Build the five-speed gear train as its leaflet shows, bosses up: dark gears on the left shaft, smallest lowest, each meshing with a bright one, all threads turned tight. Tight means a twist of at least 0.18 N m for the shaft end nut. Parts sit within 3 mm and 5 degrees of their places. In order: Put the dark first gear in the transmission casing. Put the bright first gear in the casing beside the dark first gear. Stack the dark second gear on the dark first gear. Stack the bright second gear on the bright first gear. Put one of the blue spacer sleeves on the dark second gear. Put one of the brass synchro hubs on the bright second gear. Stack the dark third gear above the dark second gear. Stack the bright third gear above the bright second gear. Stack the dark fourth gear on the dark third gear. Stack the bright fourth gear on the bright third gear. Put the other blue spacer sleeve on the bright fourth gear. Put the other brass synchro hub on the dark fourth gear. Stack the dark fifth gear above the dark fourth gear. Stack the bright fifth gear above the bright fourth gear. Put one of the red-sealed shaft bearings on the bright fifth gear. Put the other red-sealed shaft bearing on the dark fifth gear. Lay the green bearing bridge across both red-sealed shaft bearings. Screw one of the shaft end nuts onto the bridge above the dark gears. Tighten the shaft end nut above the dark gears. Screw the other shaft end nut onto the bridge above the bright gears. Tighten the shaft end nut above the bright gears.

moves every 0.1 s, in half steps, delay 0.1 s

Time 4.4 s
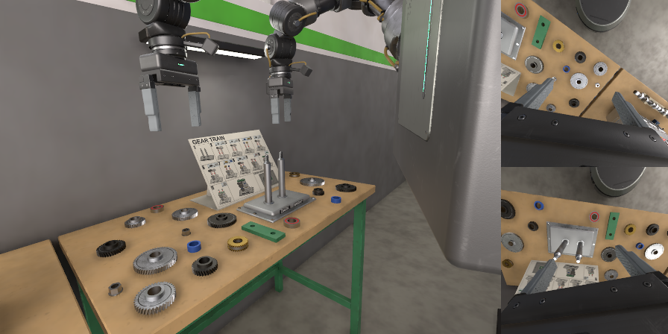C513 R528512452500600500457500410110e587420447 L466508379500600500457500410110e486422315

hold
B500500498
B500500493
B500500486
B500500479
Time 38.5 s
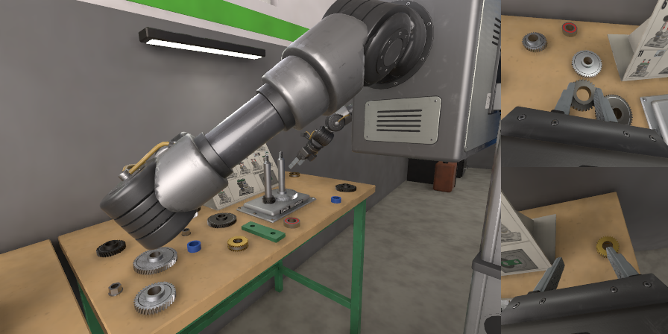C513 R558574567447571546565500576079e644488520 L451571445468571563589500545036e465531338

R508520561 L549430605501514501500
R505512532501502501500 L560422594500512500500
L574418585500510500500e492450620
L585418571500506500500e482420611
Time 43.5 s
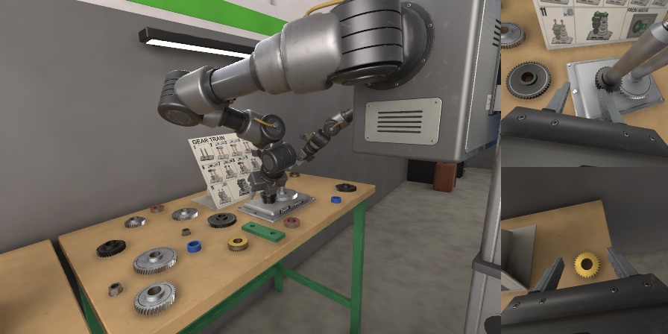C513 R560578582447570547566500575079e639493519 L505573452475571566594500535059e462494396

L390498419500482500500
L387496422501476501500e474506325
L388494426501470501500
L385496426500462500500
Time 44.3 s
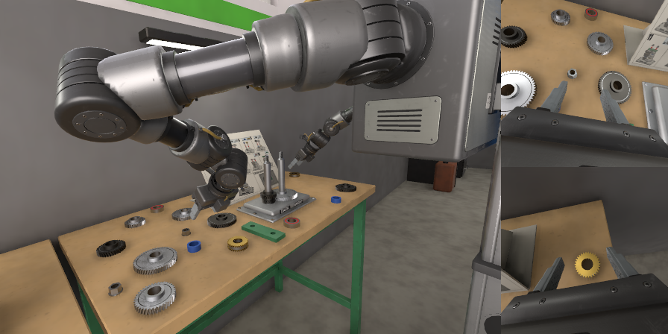C513 R559577581447570547566500575079e639493519 L462572421451571551572500569062e450493342

L398502407499442501500e496478504
L413508405499450501500e500488494
L430512414499458501500
L451518430499470501500
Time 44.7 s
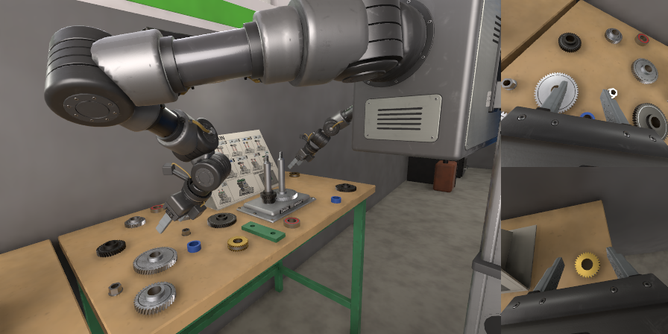C513 R559577582447570547566500575079e639493519 L443572404436571530543500591062e450488340

L471514455500482500500
L488510478500492500500
hold
hold
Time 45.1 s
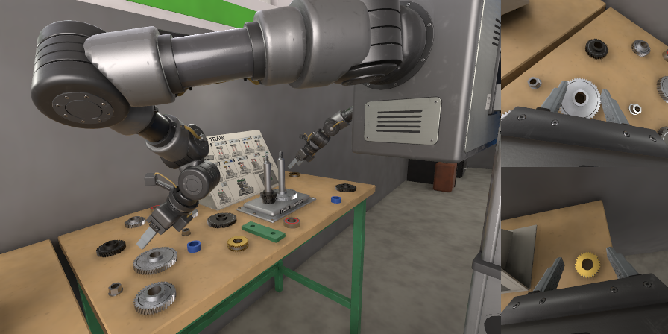C513 R559577581447570547566500575079e639493519 L436575393432571521529500596062e450488335

L500500500
hold
hold
L500512500
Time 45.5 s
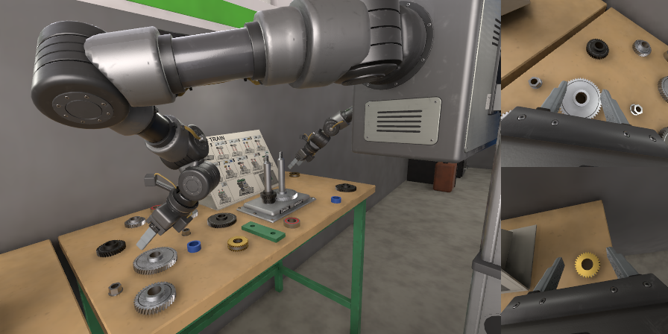C513 R559577581447571547566500575079e639493519 L436575393432571521529500596062e450489335

L500526500500500500489
L500542500
L501548501
L501542501500500500500
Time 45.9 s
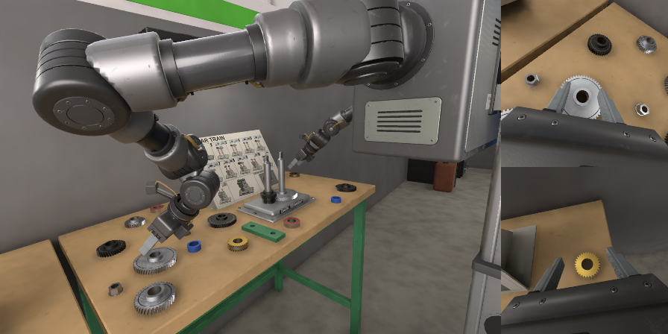C513 R559577581447571547566500575079e639493519 L436581393432571520529500596051e450491335

L501530501
L500516500
hold
hold
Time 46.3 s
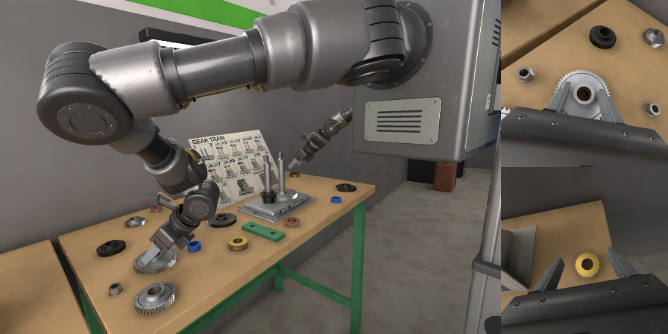C513 R559577581447570547566500575079e639493519 L436586394432571520529500596051e451494335

hold
L500502500500500500460
L500502500500500500460
L500502500500500500460
L500502500500500500461
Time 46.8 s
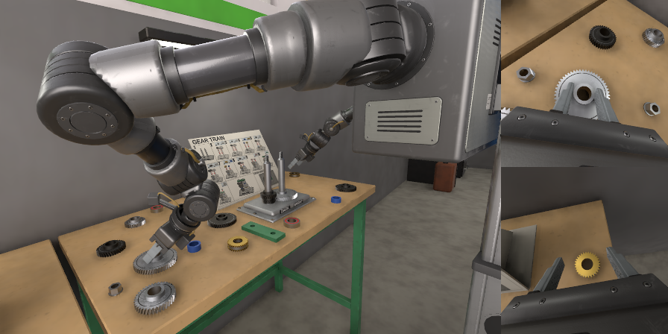C513 R559577581447570547566500575079e639493519 L436586394432570520529500596038e451494335

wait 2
L499492499
L500474500
L500448500e496476501
L500420503
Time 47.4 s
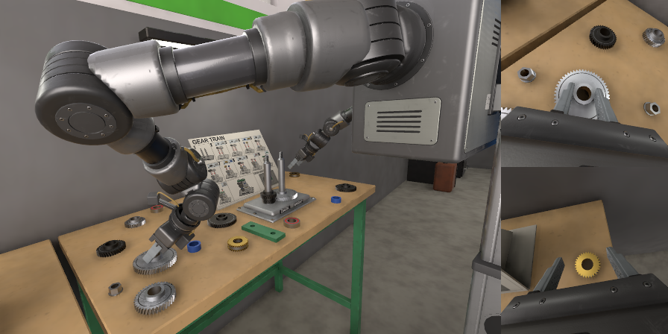C513 R559578581447571547566500575079e639493519 L436585393433571520529500596038e451493335

L500408506
L497412511
L494426533
L488442561e492458584
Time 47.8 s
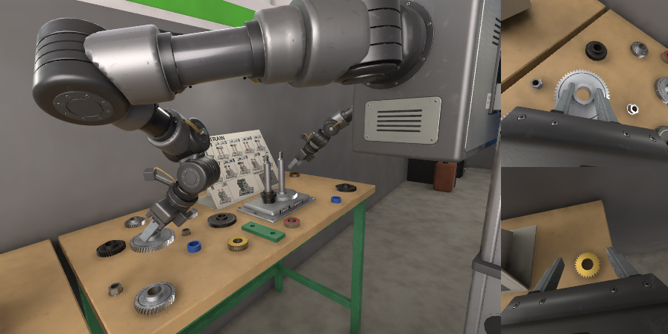C513 R559577581447571547566500575079e639493519 L436570394433571520529500596038e450487336

L493452591e495446620
L502458607e504434643
L516460613e516436651
L528460613e531432652
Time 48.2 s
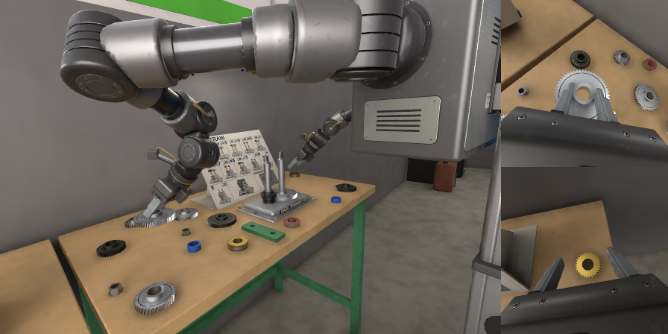C513 R559577581447571547566500575079e639493519 L435562409433571520529500596038e449478356

L539460607e544432645
L549460600e555434636
L560458594500504500500e566436627
L567458589500508500500e566442605
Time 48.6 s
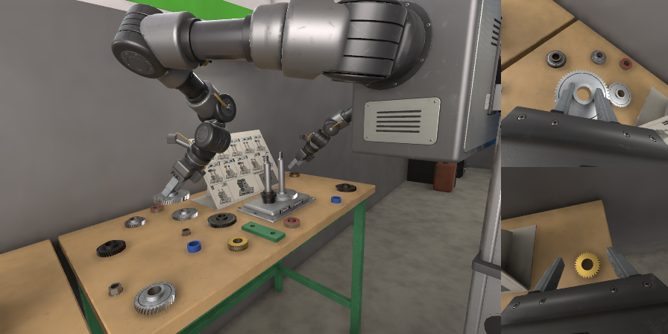C513 R559578581447571547566500575079e639493519 L441555430432571520529500596038e456465384

L572458584500514500500e560454582
L578458578501520501500e562452571
L581456572501524501500e561452561
L588456568501526501500e556458551
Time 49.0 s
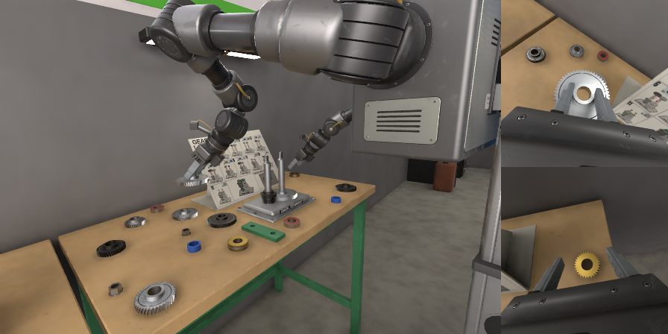C513 R559578582447571547566500575079e639493519 L455548447434571526536500593038e468455402

L592456563500528500500e547468540
L596458559500530500500e549468536
L594458555501530501500e549466533
L599460550501532501500e549468530
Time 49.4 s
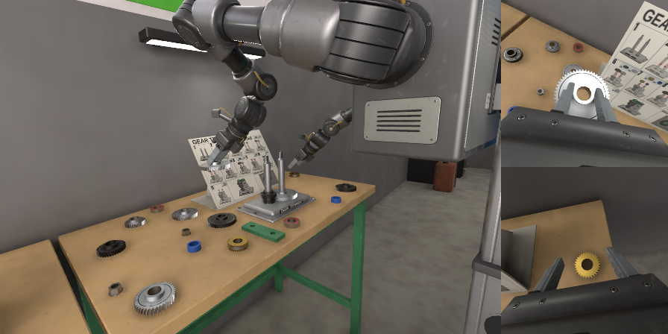C513 R559578582447571547566500575079e639493519 L472540460440571537553500585038e479448411

L601460548501532501500e557458530
L604464542500530500500e568450530
L605464540500530500500e568454527
L607468539500530500500e560470524
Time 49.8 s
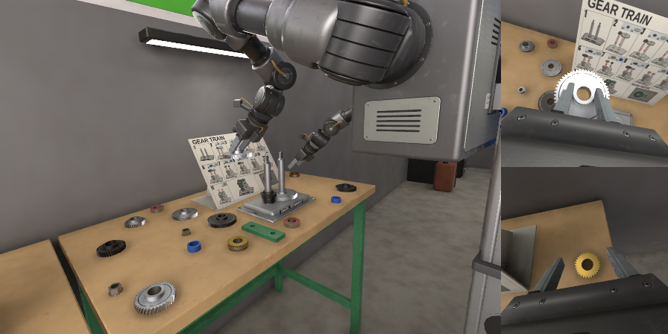C513 R559577582447571547566500575079e639493519 L491534470449571549570500572038e490440417

L607474536501528501500e558480526
L608480535503526500500e563488530
L605492532501522499500e563498533
L595502531500518500500e559508534
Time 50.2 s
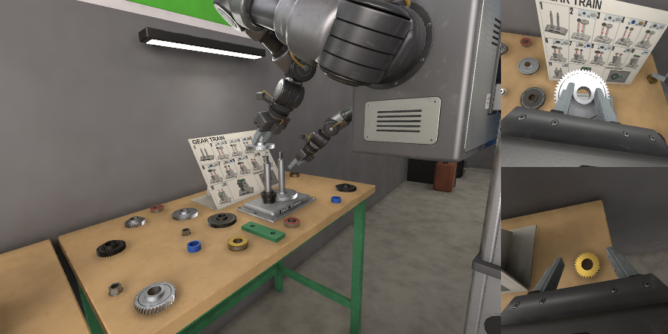C513 R559578581447571547566500575079e639493519 L512529477460571558582500557038e502436423

L577512527500514500500e553516532
L553514526e540518525
L529510516e526514516
Le510506507
